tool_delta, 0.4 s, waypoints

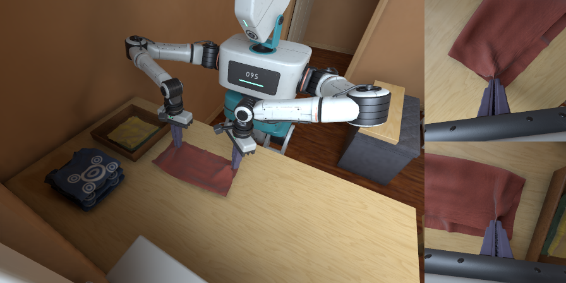R -145 659 643, -2 100 -5, -90 0 44, 2. L 88 657 528, -5 100 -2, -38 -1 93, 2. Base. Camera 690, 0 71 70, 100 0 0

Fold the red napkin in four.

R491500514500498501503 L493505511500498502502 B500500500
